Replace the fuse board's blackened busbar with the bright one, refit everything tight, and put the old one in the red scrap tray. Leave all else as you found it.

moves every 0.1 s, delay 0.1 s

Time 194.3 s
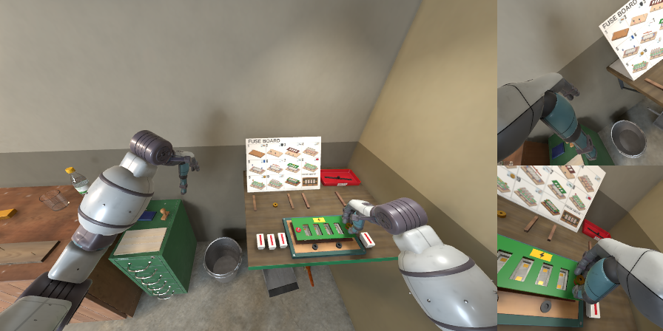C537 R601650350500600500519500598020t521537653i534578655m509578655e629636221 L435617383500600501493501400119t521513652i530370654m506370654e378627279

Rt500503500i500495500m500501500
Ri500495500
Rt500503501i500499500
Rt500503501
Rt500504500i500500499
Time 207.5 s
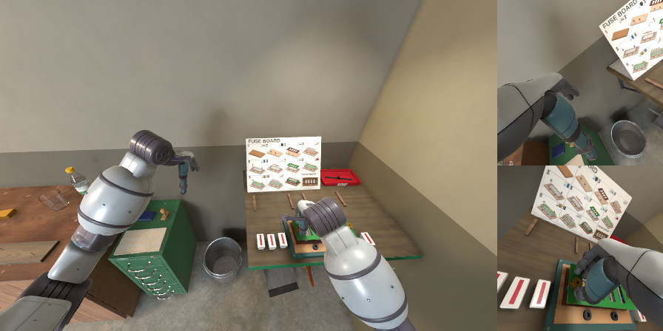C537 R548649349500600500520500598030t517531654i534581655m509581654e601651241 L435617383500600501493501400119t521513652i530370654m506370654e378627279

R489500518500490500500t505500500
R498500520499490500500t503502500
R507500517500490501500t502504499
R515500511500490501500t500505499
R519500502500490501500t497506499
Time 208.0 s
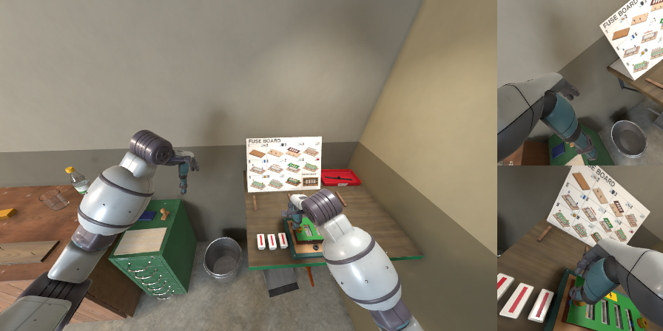C537 R547649357500600500502500600028t529533654i534581655m509581654e605648246 L435617382500600501493501400119t521513652i530370654m506370654e379627279

R520500494500490500500t493504499
R514500484500489500500t491498500
R505502478500489500500t492493501
R494502478500489501500t495488503
R486501481500490501500t500487503
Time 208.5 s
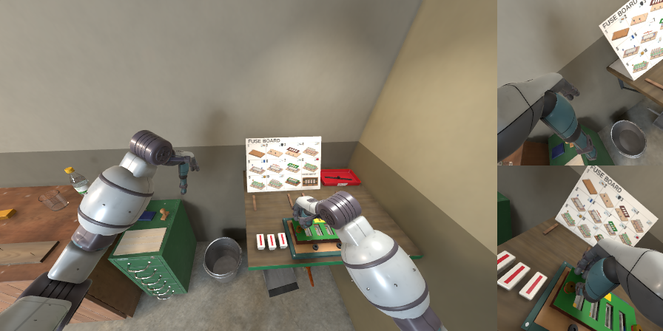C537 R551649351500600500483500599020t515540651i534581655m509581654e614644239 L435617383500600501493501400119t521513652i530370654m506370654e378627279

R488502485t505489503
R495503490500498500500t506494501
R501502495t504500500
Rt502504500
R501500499t501505499
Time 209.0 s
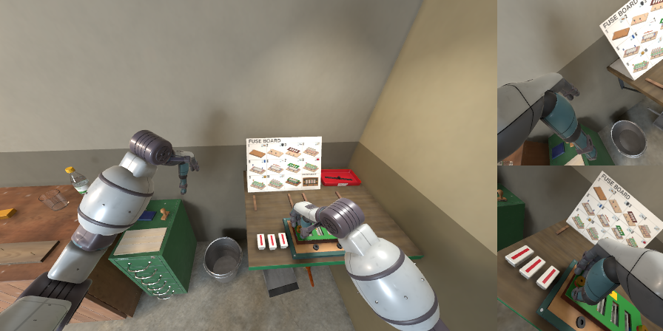C537 R549650347500600501478499598030t521531654i534581655m509581654e616644236 L435617382500600501493501400119t521513652i530370654m506370654e378627279

hold
hold
R501499499
R500498499
R489499502500496500500
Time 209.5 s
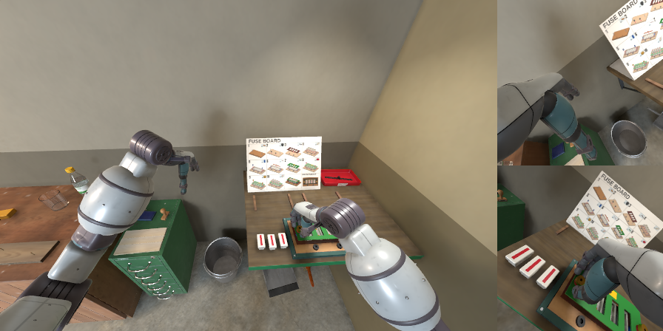C537 R549649346500600500478499598026t521535653i534581655m509581654e616644236 L435617383500600501493501400119t521513652i530370654m506370654e378627279

R477500507500493500500
R476501517499491500500
R484500526499491500500
R500500529500491500500
R513500524500492501500
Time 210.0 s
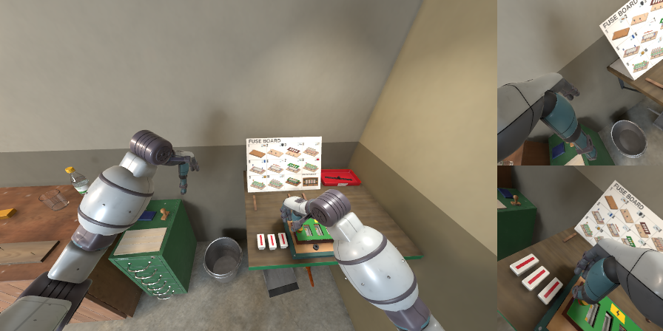C537 R541649355501600500464501593026t521535653i534581655m509581654e613643248 L435617382500600501493501400119t521513652i530370654m506370654e379627279

R521499509501492501500
R523499493501491501500
R518500484500491500500
R511501480500491500500t500496501
R501501478500491501500t502493502
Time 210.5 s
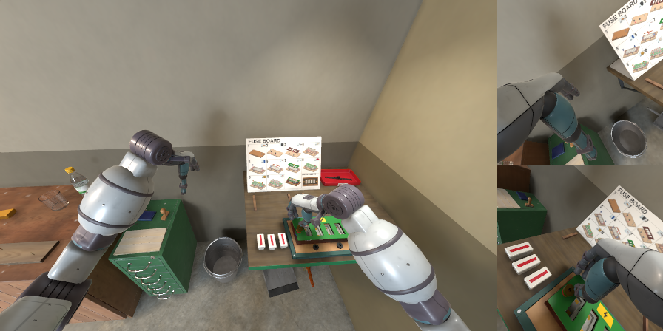C537 R550649354501600501449500586020t518540651i534581655m509581654e623637244 L435617382500600501493501400119t521513652i530370654m506370654e378627279

R492501478499491501500t504492503
R483501484499492500500t506495502
R478501493500492500500
R478500504500491500500t504501500
R483500513499491500500t500502499
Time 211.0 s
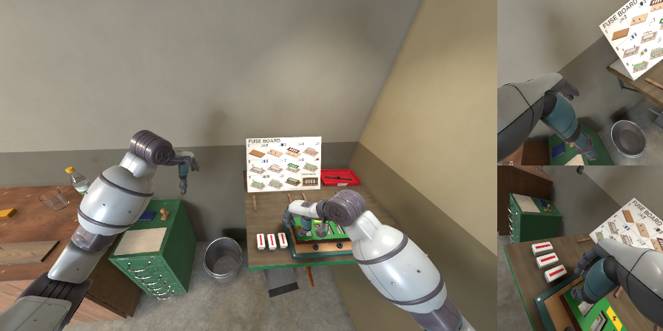C537 R543649348500600501436500577029t523531654i534581655m509581654e623637244 L435617383500600501493501400119t521513652i530370654m506370654e378627279

R493500518499492501500t499503499
R502500518500492501500t497504499
R512500514501491500500
R519500508500491500500t493501500
R522501498500491500500t494497500
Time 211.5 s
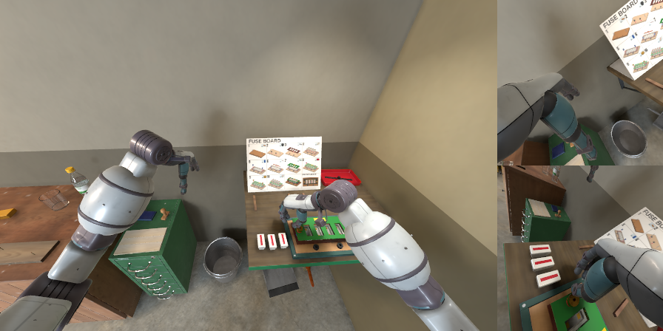C537 R544649356500600500425500566020t523541652i534581655m509581654e624634252 L435617383500600501493501400119t521513652i530370654m506370654e379627279

R521501489500491501500t495493501
R512501480500491501500t498491501
R503501476500492500500t500492501
R500501481499495500500t502495501
R502501491499498500500t503497501
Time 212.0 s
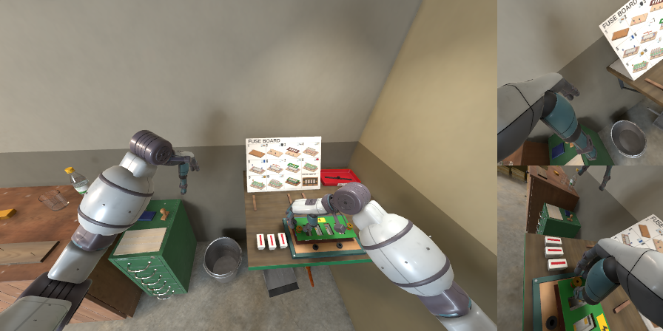C537 R548649347500600501416500555028t518532653i534581655m509581654e631630246 L435617383500600501493501400119t521513652i530370654m506370654e378627279

Rt503501500
R502501500t502503500
hold
Rt501502500
hold
